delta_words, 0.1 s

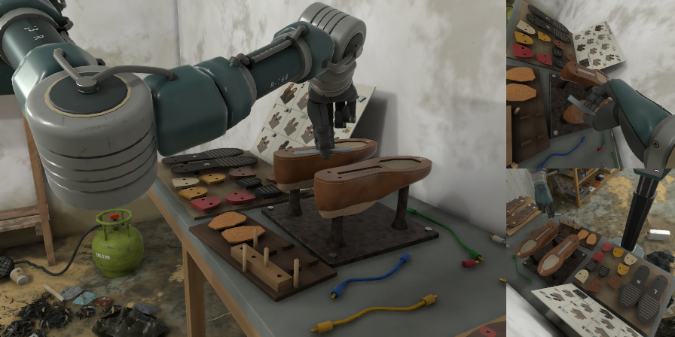R 120 199 698, 13 99 11, 12 -12 98, 9, tips 15 34 124, 23 59 125, 6 57 126, -10 41 59, -22 41 53. Base. Camera 1226, 0 32 95, 100 0 0

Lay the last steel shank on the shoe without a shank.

R right 27 away 16 tipaway 1 ccw 16 tipright 3 close 9t500507498i500497499m500495498r500501499l500500500 B500500500
